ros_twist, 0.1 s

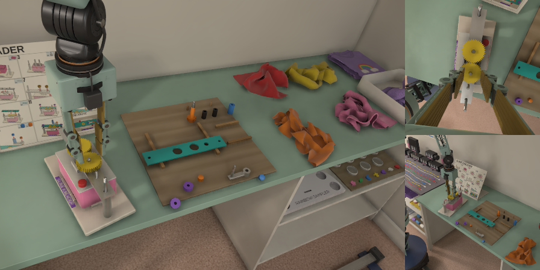R 548 101 169, 0 0 -100, 88 -48 0, 43. Base. Camera 78 -310 780, 72 20 -66, 39 -91 14

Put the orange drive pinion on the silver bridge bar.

twist: {linear: {x: 0.174, y: -0.043, z: 0.042}, angular: {x: 0.01, y: -0.02, z: 0.53}}
gripper: {position: 0.032}
cmd_vel: {linear: {x: 0.000, y: 0.000}, angular: {z: 0.00}}
